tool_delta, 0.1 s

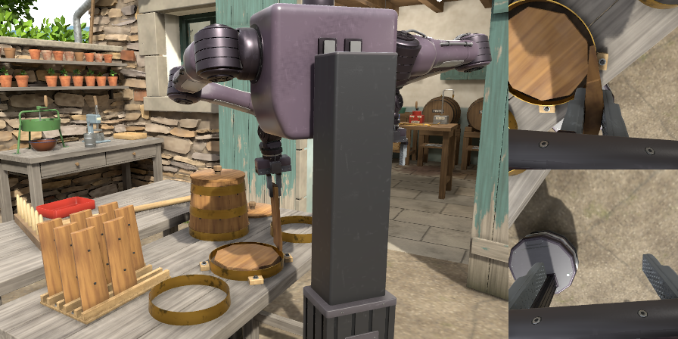R 463 273 1476, -1 100 0, 96 1 27, 110. L 64 352 1378, 7 100 7, 97 -8 21, 16. Base. Camera 594, 0 19 98, 100 1 0

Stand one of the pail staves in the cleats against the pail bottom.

R500500500 L500503501500500500485
